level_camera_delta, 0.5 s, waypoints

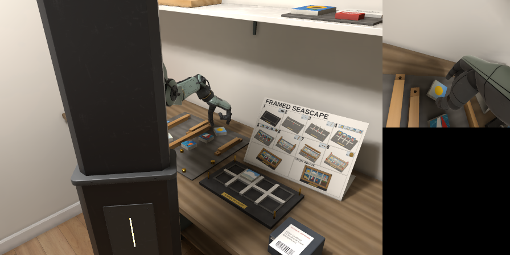R 128 709 1375, 0 100 0, 98 0 19, 41, tips 20 15 149, 19 98 150, 8 53 89, -13 48 80. Base. Camera 782, -1 47 88, 100 3 0

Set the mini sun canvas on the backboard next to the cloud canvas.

R500540501500500500495t499505500i500495500m500500500r500500500 B500500500
